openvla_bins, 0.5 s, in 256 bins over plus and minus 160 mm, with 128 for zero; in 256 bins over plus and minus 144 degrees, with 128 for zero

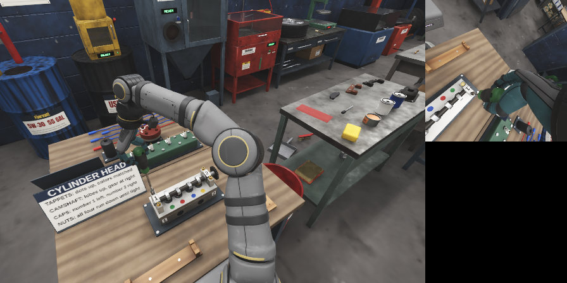R -221 45 633, 29 54 79, -77 63 -15, 30, tips 13 20 104, 20 62 105, 5 63 106. Base. Camera 753, 0 -76 -65

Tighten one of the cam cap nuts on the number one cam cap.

128 127 128 127 170 166 46 128 128 128 128 128 128 128 128 128 128 128 128
